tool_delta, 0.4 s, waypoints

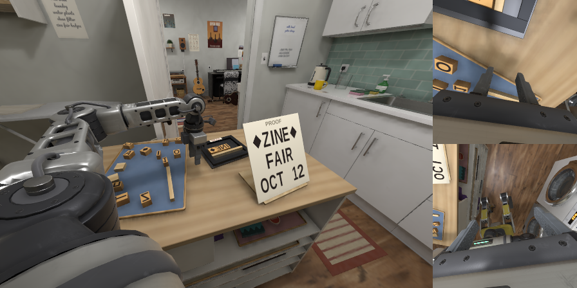R 299 -16 -21, 0 100 0, 71 0 -71, 110. L -85 342 453, -6 100 -3, 50 1 -87, 45. Base. Head 45 32. Camera 414, 0 52 85, 100 0 0

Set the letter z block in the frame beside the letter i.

R500500500500500500500 L355545514499493498500 B500500500 E500500
